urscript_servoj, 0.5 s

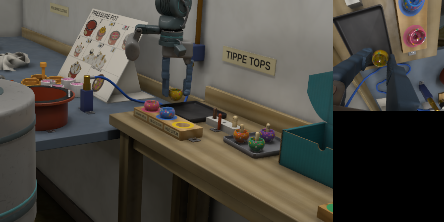R joints 4 52 84 0 44 -45, 663 -42 59, -1 0 -100, -65 76 0, 40. Torso joints 255. Camera -554 -955 442, 77 58 -28, 61 -79 5
servoj([0.0665, 0.9025, 1.4702, 0.0003, 0.7719, -0.7794])
rq_move(142)
set_torso([0.255])

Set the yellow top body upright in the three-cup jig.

servoj([0.1730, 0.7585, 1.6911, -0.0007, 0.6968, -0.8850])
rq_move(170)
